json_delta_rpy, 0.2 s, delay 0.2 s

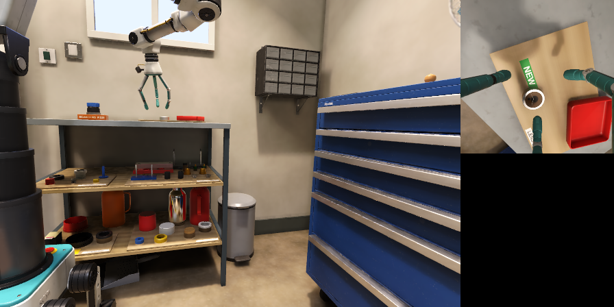R 457 -369 925, 20 -7 -98, 53 -83 17, 90, tips 0 -51 200, 45 26 199, -44 26 200. Base. Camera -746 -520 849, 98 -18 -13, -18 -98 3

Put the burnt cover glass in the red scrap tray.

{"arm": {"position": {"x": -2.2, "y": -4.7, "z": -10.1}, "rotation": {"roll": 1.3, "pitch": 2.1, "yaw": 0.2}, "grip": 0.52}}
